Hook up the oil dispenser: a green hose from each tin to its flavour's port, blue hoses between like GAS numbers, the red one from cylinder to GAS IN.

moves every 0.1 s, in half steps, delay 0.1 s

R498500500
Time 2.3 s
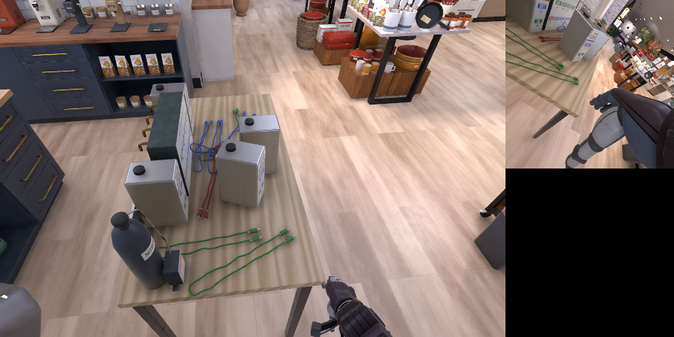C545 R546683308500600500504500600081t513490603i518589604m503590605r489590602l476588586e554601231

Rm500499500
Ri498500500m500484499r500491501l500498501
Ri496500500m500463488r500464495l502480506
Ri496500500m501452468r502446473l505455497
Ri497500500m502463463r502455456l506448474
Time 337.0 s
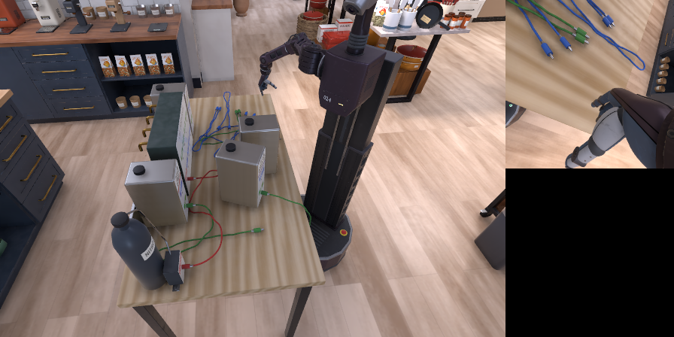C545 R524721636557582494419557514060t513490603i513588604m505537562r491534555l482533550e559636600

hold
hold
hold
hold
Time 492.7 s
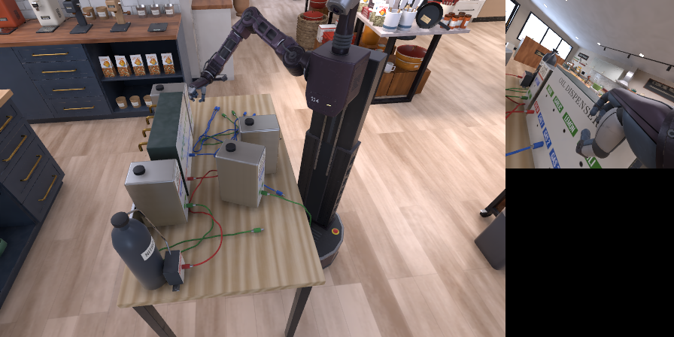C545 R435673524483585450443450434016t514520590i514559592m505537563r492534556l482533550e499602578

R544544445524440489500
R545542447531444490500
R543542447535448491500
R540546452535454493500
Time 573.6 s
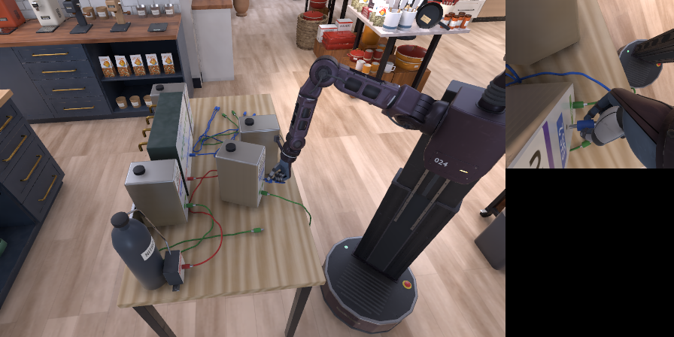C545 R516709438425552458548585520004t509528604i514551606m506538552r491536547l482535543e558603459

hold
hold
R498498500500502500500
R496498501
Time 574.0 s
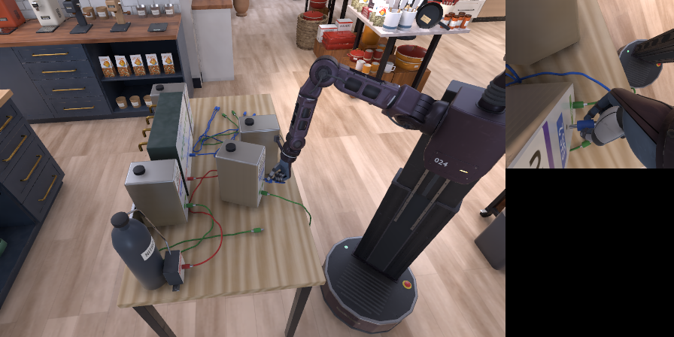C545 R516709438425552458548585520004t509528604i514551606m506538552r491536547l482535543e558603459

R494498501500502500500
R492498502
R492498502
R492498502
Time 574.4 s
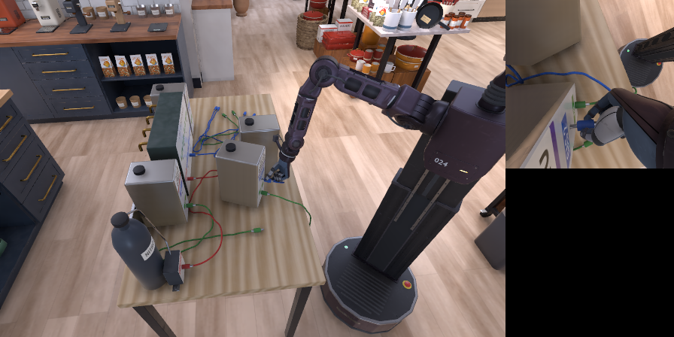C545 R515709438425552459548585519004t509528604i514551606m506538552r491536547l482535543e558603459

R490498502t505516495i502482493
R488500502t506519493i503479491
Rt507522491i504476489
R492498500t508524490i505474488
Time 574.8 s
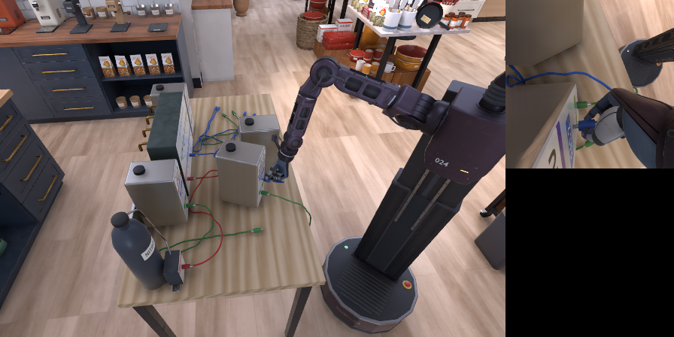C545 R514709439425552459549585519003t507529604i513551606m506538552r491536547l482535543e558604460

Rt509527488i506471485
Rt510529486i507469483
hold
hold
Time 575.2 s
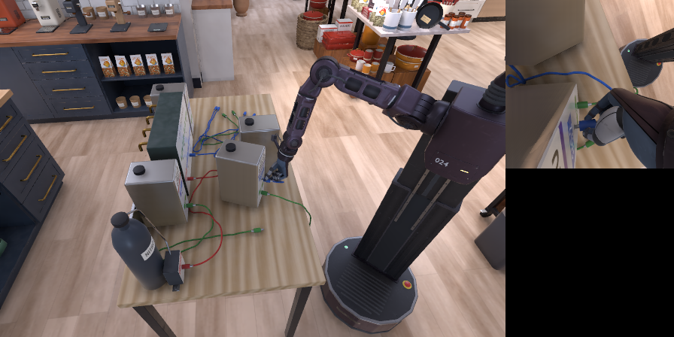C545 R514709439425552459549585519002t506530603i513551606m506538552r491536547l482535543e558604460

R497498496
R499496496
R497496496
R493496497
R489496498
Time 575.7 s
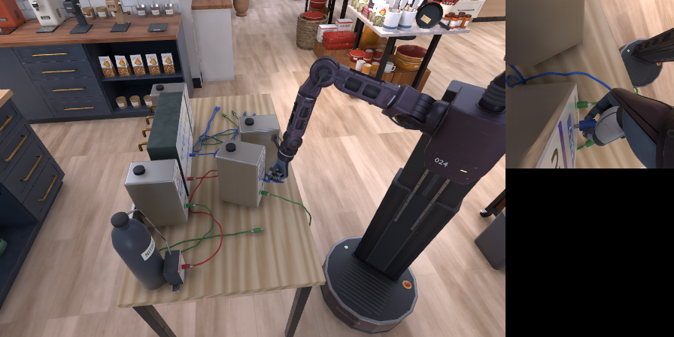C545 R514708439425552459549585519002t506530603i513551606m506538552r491536547l482535543e558603460

R488496500
R488498500
hold
hold
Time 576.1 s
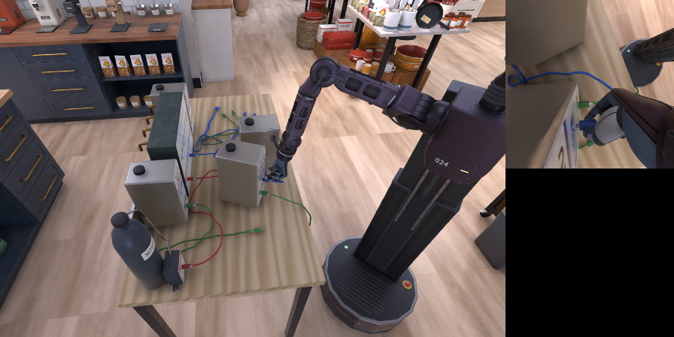C545 R513708439425552459549585519002t506530603i513551606m506538552r491536547l482535543e558604460

hold
R498498498t509525488i506471485m500500501r500500501l500500501
R504500497t508512496i503484494m500498503r500498502l501498502
R504500497t507496501i501501499m499499505r500498505l501498504
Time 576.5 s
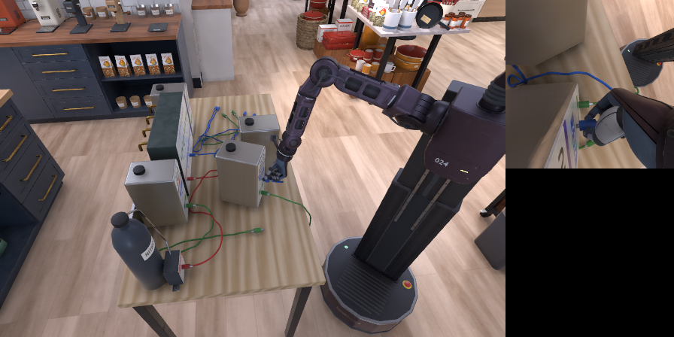C545 R513708439425552459549585519002t506530603i513551606m506538553r491536547l481535543e558604460

Rt506491501i499507499m499499505r500498507l501498506
R502500500t506490501i499508499m500500504r500500507
Rt504491501i498507500m500500502r500500505
Rt501496500i499503500m500500502r500500504
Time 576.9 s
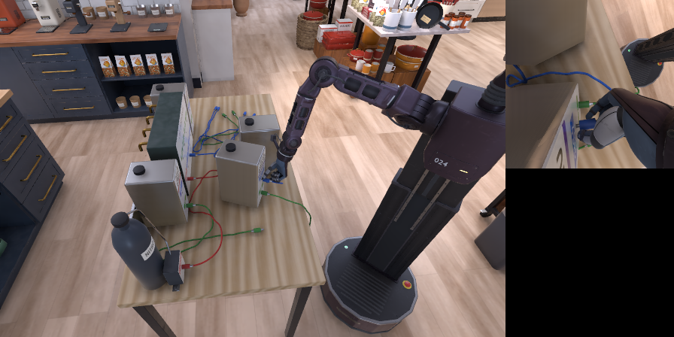C545 R513709439425552459548585519013t513521604i513558605m505537558r491533554l482533549e558603460

Rt499500500i500500501m500500502r500501503l500500501
Ri500498500
Rm500500502
Rt500501500m500500502
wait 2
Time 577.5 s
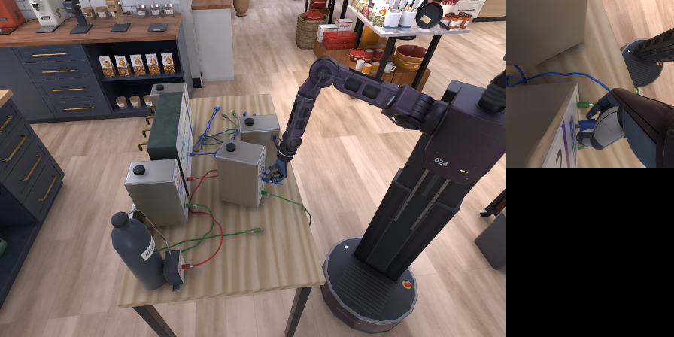C545 R513709439425552459548585519014t512520604i512558605m505536562r491534557l482533550e558604460

Rr501501500
hold
hold
Rr500500499
hold
hold
R502498498r499500500
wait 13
R506502497502496510500
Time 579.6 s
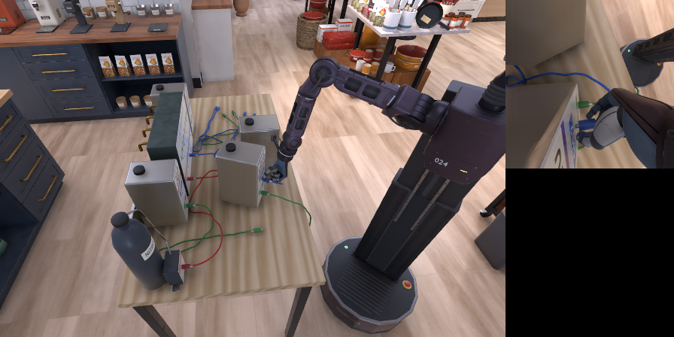C545 R513709439425552459548585519014t512520604i512558605m505536562r491534556l482533550e558603460

R511504496505494517500r500499500
R515506493507490525500
R519506492510488531500
R520506490510488533500
